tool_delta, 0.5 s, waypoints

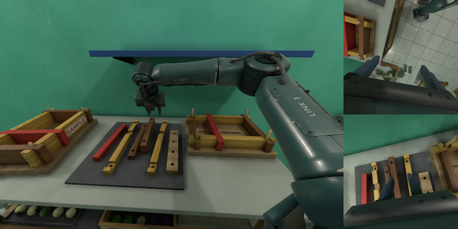R -77 243 485, 2 85 53, 100 0 -3, 36. L -533 84 86, 1 100 0, 6 0 -100, 110. Base. Camera 1240, 0 47 88, 100 0 0

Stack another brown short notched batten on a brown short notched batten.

R473465542501499500500 L500500500 B500500500
